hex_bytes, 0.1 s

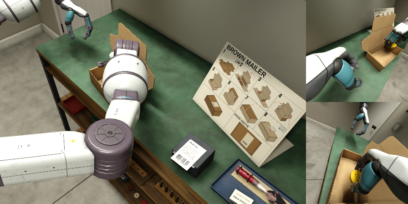R -151 895 981, 0 100 1, -28 -1 96, 49, tips 21 19 153, 30 88 155, 6 89 155. L -365 868 1252, -4 85 -52, -96 -18 -23, 37, tips 21 -29 153, 30 -87 154, 6 -87 154. Base. Camera 1866, -1 73 68, 100 1 0

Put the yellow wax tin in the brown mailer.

8057F28D5800800800B4C800800800800800800800800800800800800800800800B02800800800800800800800800800800800800
